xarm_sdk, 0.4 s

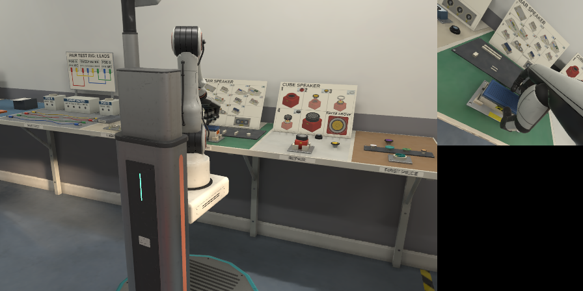R 505 197 62, 5 1 -100, 99 9 5, 31, tips 22 31 158, 23 103 161, 9 64 89, -14 61 80, -31 59 72. Base. Camera -1022 -699 493, 85 45 -29, 47 -88 0
arm.set_servo_cartesian([504.9, 196.6, 62.2, 177.2, -0.2, 95.1])
arm.set_gripper_position(196)
arm.move_thumb(22.3, 30.6, 158.3)
arm.move_index(22.6, 102.7, 161.1)
arm.move_middle(9.1, 64.1, 88.6)
arm.move_ring(-14.2, 61.3, 79.6)
arm.move_little(-31.1, 59.3, 72.3)
base.move(0.0, 0.0, 0.0)

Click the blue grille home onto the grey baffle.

arm.set_servo_cartesian([505.4, 196.5, 58.5, 177.1, -0.2, 95.1])
arm.set_gripper_position(96)
arm.move_thumb(23.2, 46.2, 154.3)
arm.move_index(25.1, 86.7, 155.6)
arm.move_middle(9.1, 63.1, 91.6)
arm.move_ring(-14.2, 60.2, 81.1)
arm.move_little(-30.1, 58.3, 73.8)
base.move(0.0, 0.1, 0.0)
